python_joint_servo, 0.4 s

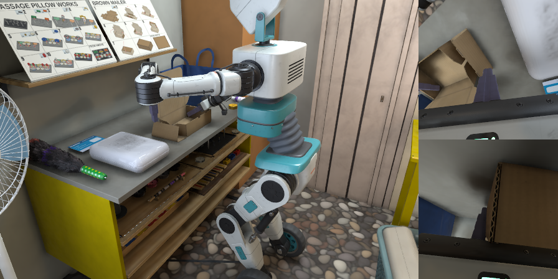R joints 68 40 -103 117 2 -73 98, 550 -131 27, 84 5 -55, -6 100 0, 9. L joints 89 55 -89 106 88 -71 33, 507 200 113, 23 -25 -94, 33 93 -16, 0. Torso joints 282. Base. Camera -456 1198 624, 50 -76 -42, -84 -55 -2
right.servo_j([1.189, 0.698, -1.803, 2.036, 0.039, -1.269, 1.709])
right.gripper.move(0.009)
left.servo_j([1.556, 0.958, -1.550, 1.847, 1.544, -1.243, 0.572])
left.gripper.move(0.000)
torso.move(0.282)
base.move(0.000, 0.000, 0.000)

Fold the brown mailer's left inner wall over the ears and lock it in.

right.servo_j([1.178, 0.693, -1.810, 2.024, 0.022, -1.264, 1.718])
right.gripper.move(0.000)
left.servo_j([1.561, 1.001, -1.602, 1.951, 1.352, -1.200, 0.961])
